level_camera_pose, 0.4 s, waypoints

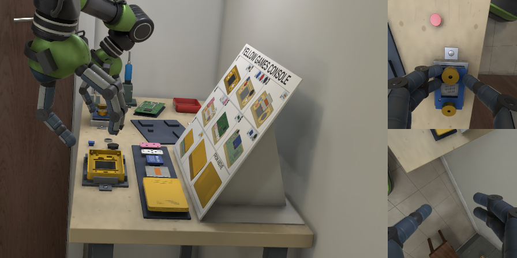R -127 254 891, 45 89 1, 87 -44 -21, 59, tips 0 -38 145, 12 38 147, -12 38 147. L -204 395 1605, -1 100 -1, -100 -1 -10, 29, tips 0 24 146, 12 -22 147, -12 -23 147. Base. Camera 443, 2 26 97, 100 -9 0
R468564473545589501587456479059t500500500i500500500m500500500 L449599651499600499400499490029t500500500i500500500m500500500 B500500500

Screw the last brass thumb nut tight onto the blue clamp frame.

Ri500501500m500501500 L449599651499600499400499490016t500494500i500506500m500506500
